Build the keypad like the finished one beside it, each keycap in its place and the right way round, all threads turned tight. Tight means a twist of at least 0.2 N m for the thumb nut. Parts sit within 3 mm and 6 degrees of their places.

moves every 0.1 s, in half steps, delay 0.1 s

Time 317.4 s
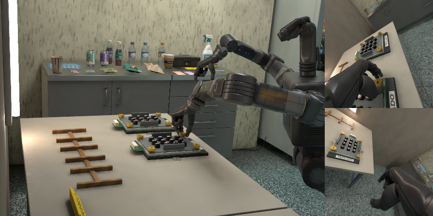C515 R558596764500600500401500515035t515512625i515581625m506544574r490540566l478540559e649573794 L531631664500600500567500425022t514471624i524435625m506434626r490460566l478461559e564564570

hold
hold
L515498502t500502500i500498500m500500499
L527498507
L519498516
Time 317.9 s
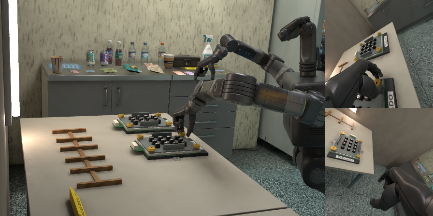C515 R558596763500600500401500515035t515512625i515581625m506544574r490540566l478540559e649573794 L534632665500600500567500425024t515473624i524434625m506433625r490460566l478461559e564564571

L491496513
L451498480
L428498443
L452500437e516506460
L493498458t495495499
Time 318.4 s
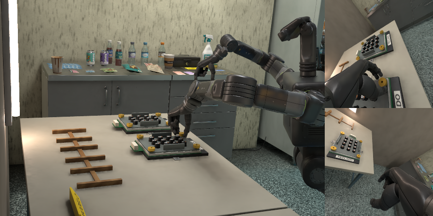C515 R558596763500600500401500515035t515512625i515581625m506544574r490540566l478540559e649573793 L524631659500600500567500426026t516475624i524433625m506434625r490460566l478461559e565566567

L549498513t499498500
L573496555
L554498562
L512498538i500503500
L456498483i500501500
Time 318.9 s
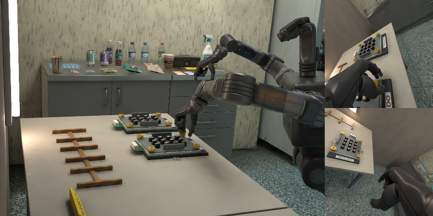C515 R558596764500600500401500515035t515512625i515581625m506544574r490540566l478540559e649573794 L533631667500600500567500426025t515473624i524433625m506433625r490460566l478461559e564564572

L430498442e512508468
L451500435e516508460
L491498459e515496471
L549500513
L573496555
